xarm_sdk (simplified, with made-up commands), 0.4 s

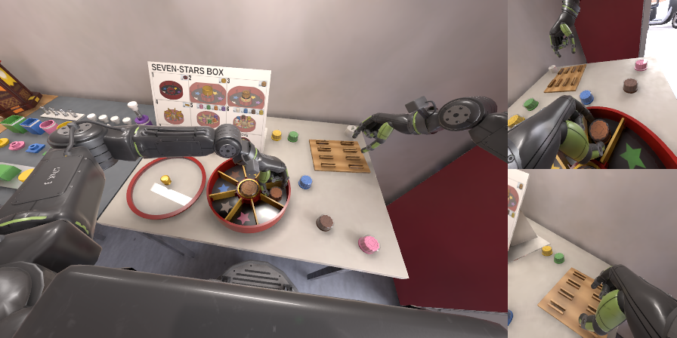R 532 -293 116, -7 37 -93, 99 17 -1, 33, tips 15 14 124, 15 80 125, 6 44 74, -10 41 66, -21 39 60. L 370 -29 40, -29 -18 -94, -51 86 0, 25, tips 15 -19 124, 15 -73 125, 6 -44 68, -9 -41 62, -21 -41 55. Base. Camera 96 6 505, 59 7 -80, 11 -99 0
right.set_servo_cartesian([532.4, -293.5, 115.6, -179.6, -21.9, 99.5])
right.set_gripper_position(294)
right.move_thumb(14.9, 13.6, 124.2)
right.move_index(14.8, 79.7, 125.2)
right.move_middle(6.5, 43.9, 74.2)
right.move_ring(-10.1, 40.6, 66.2)
right.move_little(-21.0, 39.1, 59.7)
left.set_servo_cartesian([369.8, -29.3, 40.2, -179.7, -19.8, -149.5])
left.set_gripper_position(220)
left.move_thumb(15.0, -18.6, 124.4)
left.move_index(14.8, -73.2, 125.3)
left.move_middle(6.3, -43.5, 68.4)
left.move_ring(-9.4, -40.7, 61.7)
left.move_little(-21.2, -40.5, 55.2)
base.move(0.0, 0.0, 0.0)

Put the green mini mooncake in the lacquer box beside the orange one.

right.set_servo_cartesian([589.5, -206.0, 108.0, -180.1, -22.0, 99.2])
right.set_gripper_position(295)
right.move_thumb(15.0, 13.4, 124.2)
right.move_index(14.9, 79.9, 125.2)
right.move_middle(6.5, 44.0, 73.5)
right.move_little(-21.5, 39.3, 59.1)
left.set_servo_cartesian([370.9, -26.8, 77.5, -179.4, -19.0, -148.1])
left.set_gripper_position(292)
left.move_thumb(14.9, -13.2, 124.4)
left.move_index(14.8, -79.4, 125.3)
left.move_middle(6.3, -43.5, 72.4)
left.move_ring(-9.4, -40.7, 63.7)
left.move_little(-21.2, -39.5, 58.2)
base.move(-0.1, -0.1, 0.0)
